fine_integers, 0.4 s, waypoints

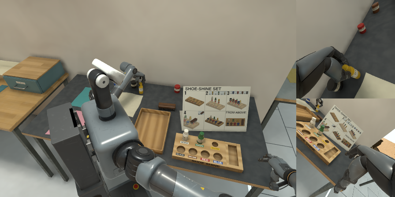R 614 -415 175, 9 15 -98, 51 84 17, 96, tips 17 -13 122, 29 106 123, 6 107 125, -18 107 121. L 448 573 97, 1 0 -100, -97 -23 0, 18, tips 17 -29 124, 25 -63 125, 6 -64 125, -13 -40 64. Base. Camera -25 -545 994, 33 68 -66, 89 -46 -3
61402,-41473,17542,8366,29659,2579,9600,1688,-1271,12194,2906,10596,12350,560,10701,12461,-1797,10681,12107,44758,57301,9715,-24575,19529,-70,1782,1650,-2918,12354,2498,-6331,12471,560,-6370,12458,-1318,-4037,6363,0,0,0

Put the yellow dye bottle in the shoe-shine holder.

61400,-41484,17541,8366,29659,2582,9600,1682,-1266,12195,2905,10593,12350,560,10697,12462,-1797,10676,12109,44764,57295,10028,-24574,19526,-71,269,1850,-4157,12059,2395,-5602,12283,560,-5744,12253,-1321,-4040,5918,1,1,0
